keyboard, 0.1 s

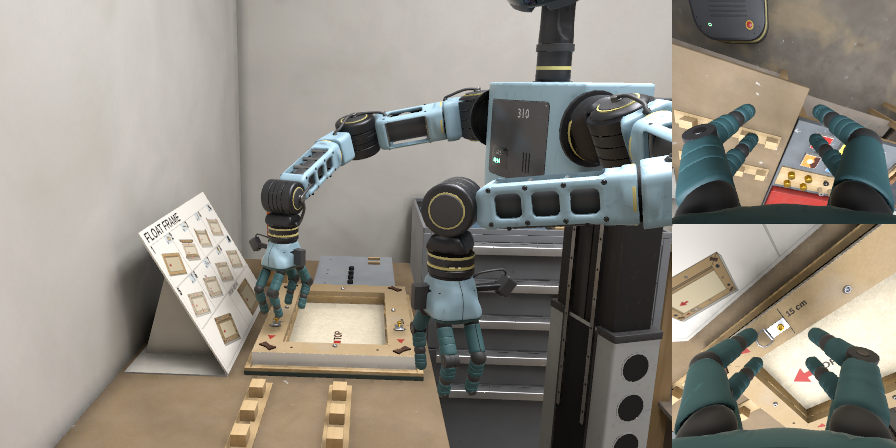R -101 439 1193, 0 100 0, 62 0 78, 52, tips 19 -35 132, 19 33 132, -19 33 132, -19 -33 132. L 147 367 752, 0 100 0, 24 0 -97, 59, tips 18 38 131, 19 -38 131, -19 -38 131, -19 38 131. Base. Camera 503, 0 22 98, 100 -1 0

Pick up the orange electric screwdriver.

R> a3 r13 w23 e4 z14
